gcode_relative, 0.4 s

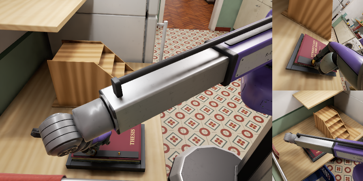R 528 494 68, 0 0 -100, 6 -100 0, 3, tips 12 39 120, 23 55 121, 6 58 122, -8 29 65, -17 31 57. Base. Camera 288 774 576, 29 -73 -62, -92 -40 4

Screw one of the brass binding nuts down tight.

G91 G1 X1.1 Y0.3 Z1.8 A0.1 B-0.1 C8.6 S33.7
M100 (thumb) -0.9 -20.7 4.4
M100 (index) 1.1 15.9 2.0
M100 (middle) 0.2 14.4 2.7
M100 (ring) -1.0 1.5 8.3
M100 (little) -0.4 0.9 11.0
